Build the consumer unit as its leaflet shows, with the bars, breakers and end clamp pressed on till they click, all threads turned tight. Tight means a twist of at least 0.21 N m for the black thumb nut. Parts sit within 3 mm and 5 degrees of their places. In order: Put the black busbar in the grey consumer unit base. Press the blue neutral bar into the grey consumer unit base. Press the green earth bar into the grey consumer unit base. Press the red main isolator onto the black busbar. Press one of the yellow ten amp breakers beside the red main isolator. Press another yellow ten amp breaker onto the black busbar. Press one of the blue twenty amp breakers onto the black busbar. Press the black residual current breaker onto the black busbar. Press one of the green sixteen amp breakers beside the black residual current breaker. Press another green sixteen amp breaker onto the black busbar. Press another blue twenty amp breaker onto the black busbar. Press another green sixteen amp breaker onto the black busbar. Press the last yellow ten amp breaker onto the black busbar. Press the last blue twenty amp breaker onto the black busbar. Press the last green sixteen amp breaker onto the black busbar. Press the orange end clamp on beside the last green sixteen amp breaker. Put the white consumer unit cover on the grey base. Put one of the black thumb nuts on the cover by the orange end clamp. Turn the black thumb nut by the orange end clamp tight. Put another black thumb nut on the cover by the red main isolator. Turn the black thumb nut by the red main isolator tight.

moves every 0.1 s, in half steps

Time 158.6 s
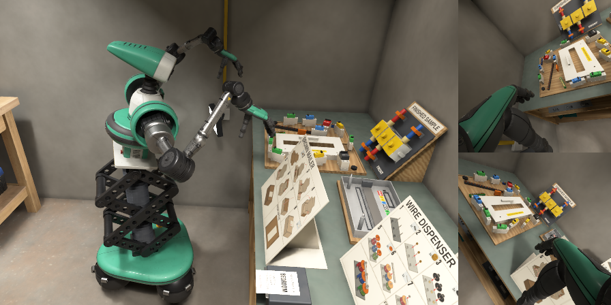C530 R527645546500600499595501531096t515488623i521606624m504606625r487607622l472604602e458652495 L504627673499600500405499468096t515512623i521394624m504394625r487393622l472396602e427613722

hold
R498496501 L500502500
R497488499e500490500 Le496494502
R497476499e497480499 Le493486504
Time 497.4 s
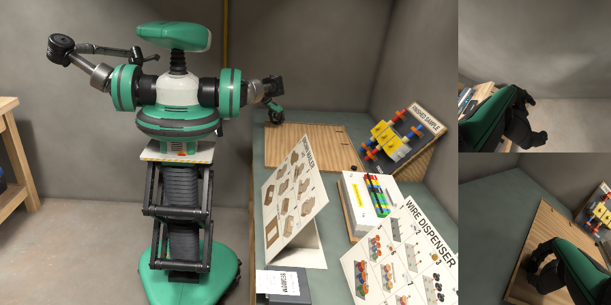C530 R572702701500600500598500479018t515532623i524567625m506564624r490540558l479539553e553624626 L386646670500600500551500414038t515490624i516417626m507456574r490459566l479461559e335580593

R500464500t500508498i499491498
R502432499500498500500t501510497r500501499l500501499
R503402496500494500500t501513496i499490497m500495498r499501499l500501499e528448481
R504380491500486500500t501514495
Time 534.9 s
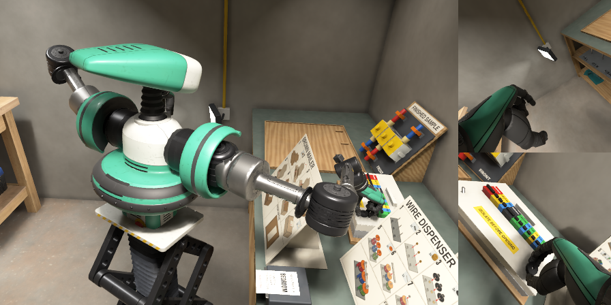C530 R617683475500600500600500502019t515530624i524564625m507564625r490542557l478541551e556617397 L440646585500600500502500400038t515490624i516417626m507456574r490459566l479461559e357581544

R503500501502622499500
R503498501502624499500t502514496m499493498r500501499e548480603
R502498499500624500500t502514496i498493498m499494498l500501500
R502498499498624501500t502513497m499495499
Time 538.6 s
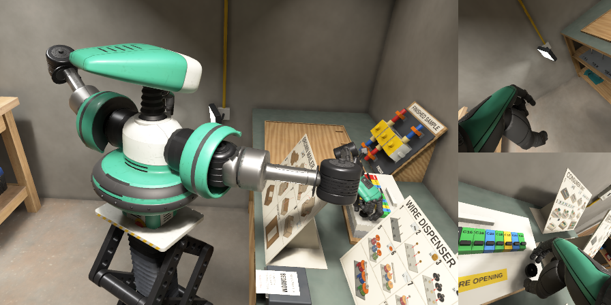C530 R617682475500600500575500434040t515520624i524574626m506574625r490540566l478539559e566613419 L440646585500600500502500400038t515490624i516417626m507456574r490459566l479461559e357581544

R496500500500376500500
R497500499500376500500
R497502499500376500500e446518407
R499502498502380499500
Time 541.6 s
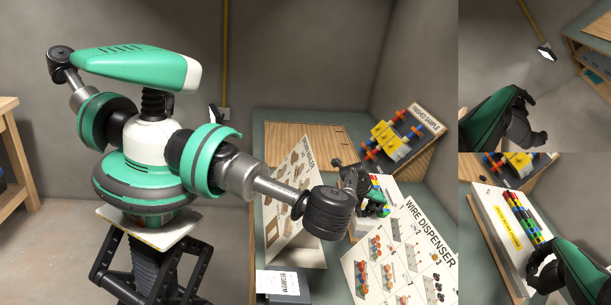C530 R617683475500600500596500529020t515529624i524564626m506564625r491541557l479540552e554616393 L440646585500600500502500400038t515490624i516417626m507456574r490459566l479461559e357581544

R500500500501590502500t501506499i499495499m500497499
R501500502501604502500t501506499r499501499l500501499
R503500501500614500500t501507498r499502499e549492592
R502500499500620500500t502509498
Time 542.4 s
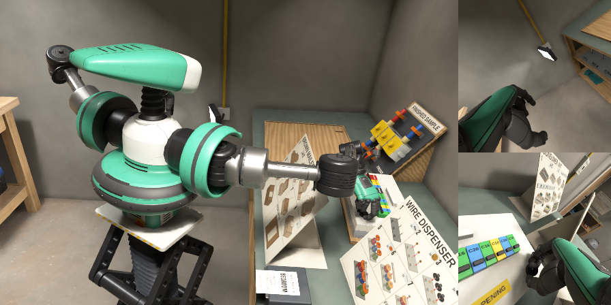C530 R617683475501600500527499404021t514527624i524563626m506563625r490543556l478541551e568615427 L440647585500600500502500400038t515490624i516417626m507456574r490459566l479461559e357581544

R501500497503620501500t503510498
R501498497501608502500t503512497i499496498m500496499
R501500497501590502500
R501500497501554502500m500497499
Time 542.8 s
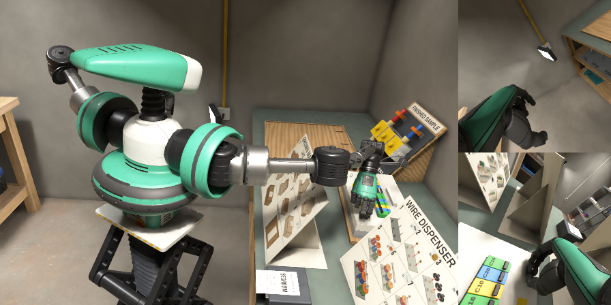C530 R617683476500600499465499406021t514528624i523563625m506563625r490543556l478541551e569617442 L440646585500600500502500400038t515490624i516417626m507456574r490459566l479461559e357581544

R501498497502522499500t503513497i499495499m500496499
Rt504516496i499493499m500494498
Rt504517495i499493498
Rt503513497i499495498m500496498
Rt501504499i500499499m500499499
Rt500499500i500501500m500501500
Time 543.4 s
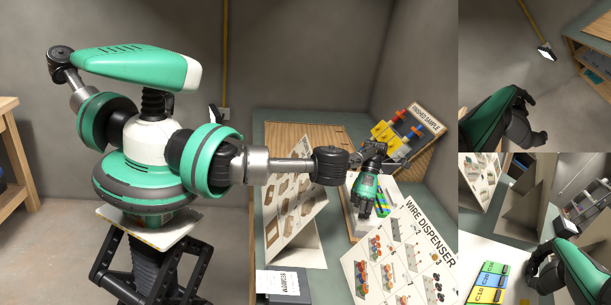C530 R617683476500600499456499410021t514527624i523563625m506563625r490543556l478541551e568618444 L440646585500600500502500400038t515490624i516417626m507456574r490459566l479461559e357581544

Rt500499500i500502500m500502500
Rt500498500i500502500m500502500
Rt500498500i500503500m500503500
Rt500495499i500507500m500507500r500499501l500499501
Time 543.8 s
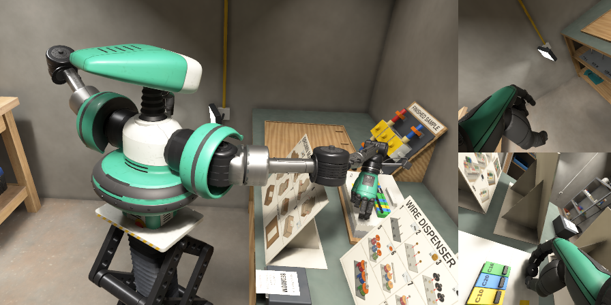C530 R617683475500600499456499410026t514524624i524566625m506566625r490543556l478541551e568618444 L440646585500600500502500400038t515490624i516417626m507456574r490459566l479461559e357581544

Rt501493500i500509500m500509500r500497503l501498503
Rt501496500i500507500r500498506l501498505
Rr500499504
Rr500500503
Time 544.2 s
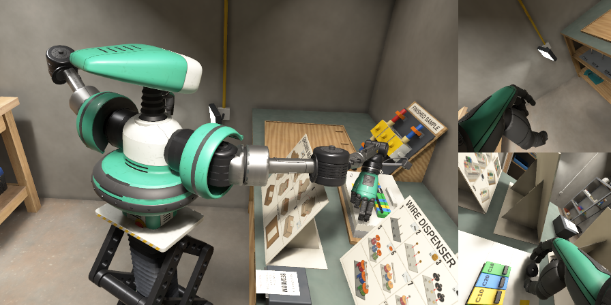C530 R617683475500600500456500410040t514519624i524574625m506574625r490540561l479539555e568618444 L440646585500600500502500400038t515490624i516417626m507456574r490459566l479461559e357581544

Rr500500502l500500502
R500498500500496500500r500500502
R500498500500470500500r500500502l500500502e501484484
R500498500500438500500r500500502
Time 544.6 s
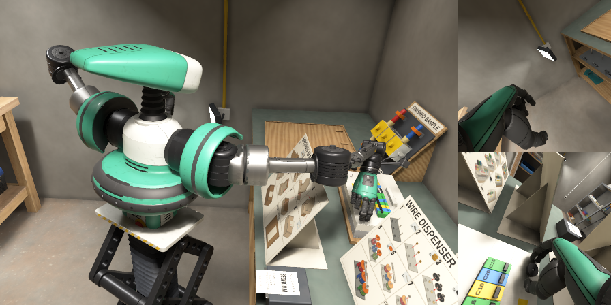C530 R617683475500600500468500405040t515519624i524574625m506575625r490540564l478539558e569617442 L440646585500600500502500400038t515490624i516417626m507456574r490459566l479461559e357581544

R500498500500410500500r500500502l501500502
R500498500498396501500r500500502
R498498501498390501500
R498498501500388500500
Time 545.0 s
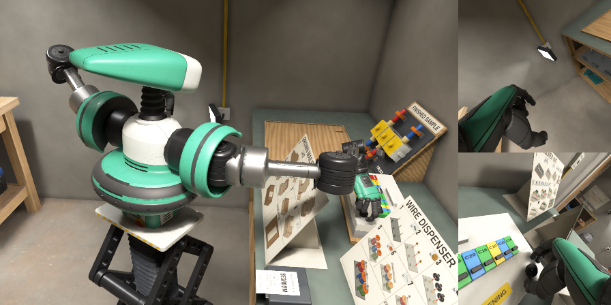C530 R617682475500600500530500405040t515519624i524574625m506575625r490540566l479539559e568614429 L440646585500600500502500400038t515490624i516417626m507456574r490459566l479461559e357581544

R498498501500388500500
R497498499500388500500
R497500499499388498500
R497500499500388500500
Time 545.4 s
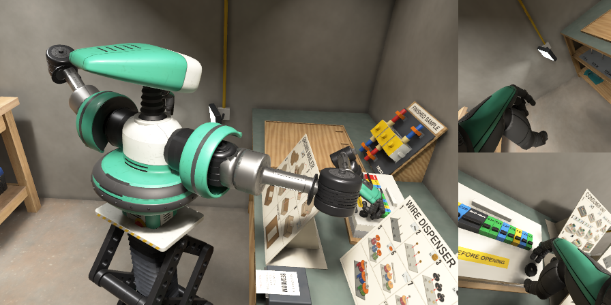C530 R617682475500600500593500463040t515519624i524574625m506575625r490540566l479539559e563615410 L440646585500600500502500400038t515490624i516417626m507456574r490459566l479461559e357581544

R497500499500388500500
R499502498500388500500e450512420
R499502498502392499500
R501502497502398499500
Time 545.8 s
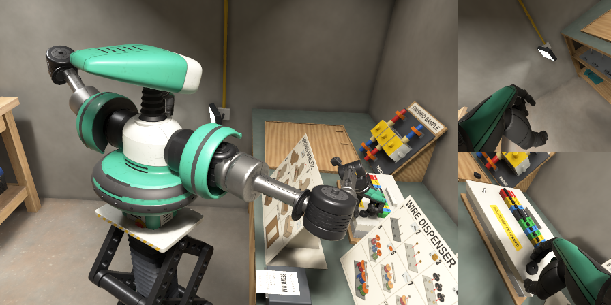C530 R616683476500600499592500539040t515519624i524574625m506575625r490540566l479539559e555617394 L440646585500600500502500400038t515490624i516417626m507456574r490459566l479461559e357581544

R503498496502408499500
R503500496500416500500e490506489 Le501500502
R504500498500426500500 Le502492499
R504500500503436501500
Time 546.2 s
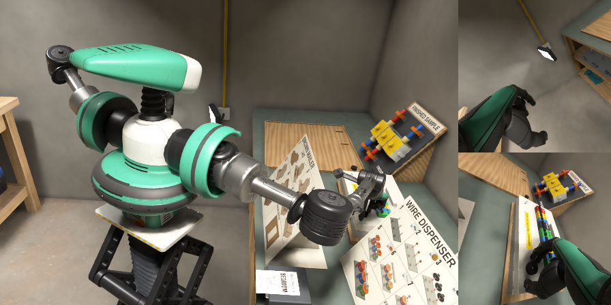C530 R616683475500600499561500579040t515519624i524574625m506575625r490540566l479539559e552617391 L440646585500600500502500400038t515490624i516417626m507456574r490459566l479461559e357581544

R502502499502460499500
hold
R498500501500496500500
hold
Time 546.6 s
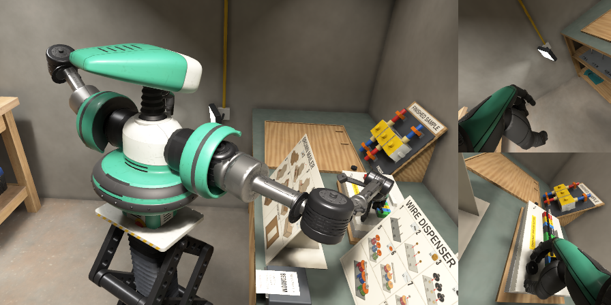C530 R616683475500600501545499589040t515519624i524574625m506575625r490540566l479539559e553617392 L440646585500600500502500400038t515490624i516417626m507456574r490459566l479461559e357580544

hold
R500498500t500502500i500498500m500498500
Rt500508500i500493500m500493500
Rt500502500i500498500m500498500
R500498500500504500500t501514498i499494499m500494499r500500499l500500499
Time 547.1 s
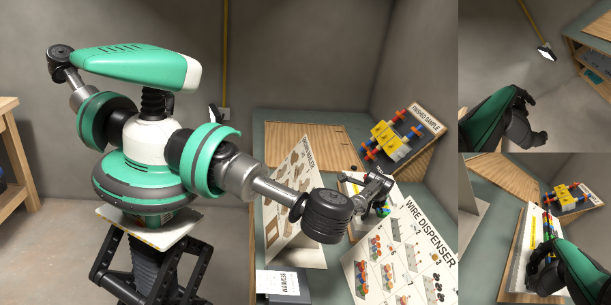C530 R616683475500600501545499589031t515524624i524570625m506570625r490540566l479539559e553617392 L440646585500600500502500400038t515490624i516417626m507456574r490459566l479461559e357580544

R500498500500518500500t500501500i500498500m500498500r500500501l500500501
R498500501500534500500t500503500i500496500m500496500l500500501
R498500501500548500500t500496501i501497501m500497501r500500501
R498500501500556500500t500499500i500498500m500498500
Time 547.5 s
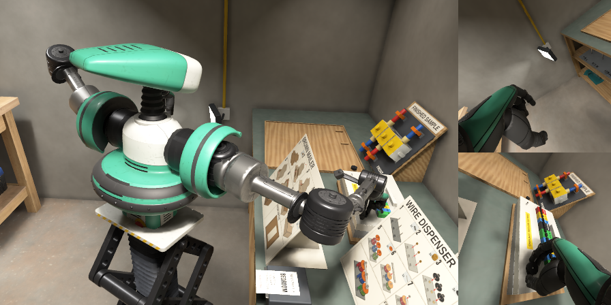C530 R616683476500600500563500578025t515527624i524567625m506567625r490540567l479539560e552617391 L440646585500600500502500400038t515490624i516417626m507456574r490459566l479461559e357580544

R500500500501560502500t502521493i499491497m500491496r500500498l500500498
R500500500501564502500t505540482i497482493m499482491r500500497l501500497
R502500499500566500500t506543476i497478491m499478489r500500497
R502498499500572500500t505540478r500500497l501501497
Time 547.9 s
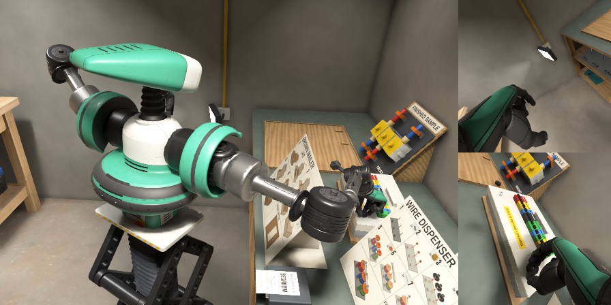C530 R616683476500600500590500544018t516532623i524564625m506566624r490540564l479539558e553616392 L440646585500600500502500400038t515490624i516417626m507456574r490459566l479461559e357580544

R503498501500588500500t505540479m499478490r500500497
R503498501500604500500t504535483i496481493m498481492r500500497l500500498
R504498500500614500500t503530487i496485495m498484494r500500497l500500498
R504500500500616500500t503524490i497489496m499488495l500500498
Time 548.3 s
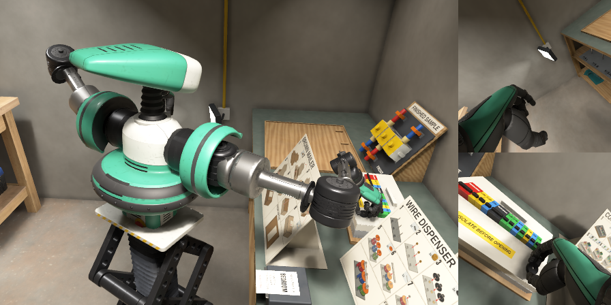C530 R617683476500600500597500477017t515532623i525564625m505564624r490540561l479540555e561615404 L440646585500600500502500400038t515490624i516417626m507456574r490459566l479461559e357580544

R504500498500616500500t502518494i498492498m501492497r500501497l500501498e542490604
R503498496500616500500t501514496i499494499m501494498l500501498
R504498495501618502500t501511497i499495499m501495499r500501498l500501498
R503500496501618502500t501511497i499497499m500496499r500501498l500501498e516500597
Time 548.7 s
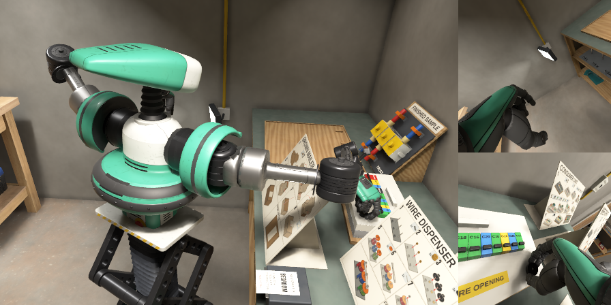C530 R617683476501600500551500414020t515529624i524563625m506564625r490541558l478541552e567614424 L440646585500600500502500400038t515490624i516417626m507456574r490459566l479461559e357580544

R501500497501616502500t501510497i499498499m500498499
R501500497500614500500r499501499l500501499
R500500496501602502500t502513496i499496499m500496498r499502499
R498500496501586502500t503519494i498493498m500492497
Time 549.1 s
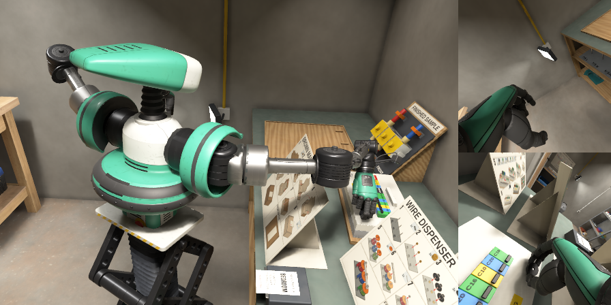C530 R617683476500600499476499403020t514529624i524564625m506565625r490542556l478542551e569617440 L440647585500600500502500400038t515490624i516417626m507456574r490459566l479461559e357580544

R498500496503552501500t504524492i498491497m500490496
Rt504525491i498490497m500490496
Rt504526491i498489497m500489496
Rt504525491
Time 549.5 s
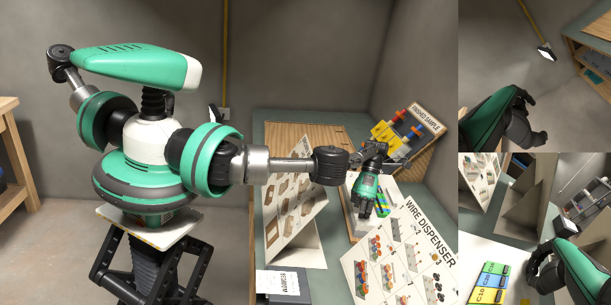C530 R617683476500600499455500411019t515530624i523563625m506564625r490543556l478542551e568618444 L440646585500600500502500400038t515490624i516417626m507456574r490459566l479461559e357580544

Rt503519494i499493497m500493497
Rt501507498i500498499m500498499
Rt499500500i500501500m500501500
Rt500499500i500502500m500502500
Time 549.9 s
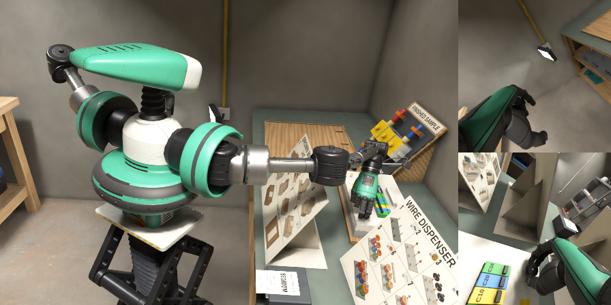C530 R617683475500600499455500411022t514528624i524564625m506565625r490543556l478542551e568618444 L440646585500600500502500400038t515490624i516417626m507456574r490459566l479461559e357580544

R499498498t500499500i500502500m500502500
Rt500499499i500503500m500503500
R500500500500500500500t500495499i500506500m500506500r500499501l500499501
Rt500493499i500508500m500507500r500499502
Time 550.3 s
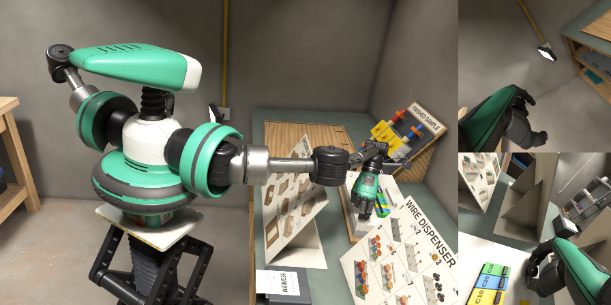C530 R617683475500600499455500411031t514524623i524569625m506570625r490543556l478542551e568618444 L440646585500600500502500400038t515490624i516417626m507456574r490459566l479461559e357580544

Rt501493500r500498506l501498505
Rt501497501r500499504l501499503
Ri500502501r500497504l501499506
Rr500499505
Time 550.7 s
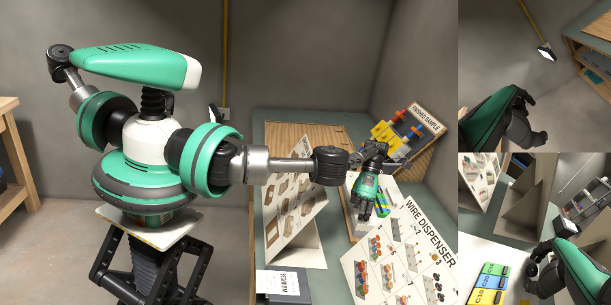C530 R617683475500600500455500411040t515519624i524574625m506574625r490540562l479540557e568618444 L440646585500600500502500400038t515490624i516417626m507456574r490459566l479461559e357580544

R500500500500496500500l500499504
R500498500500468500500r500501503
R500498500500436500500e504482460
R500496500500406500500
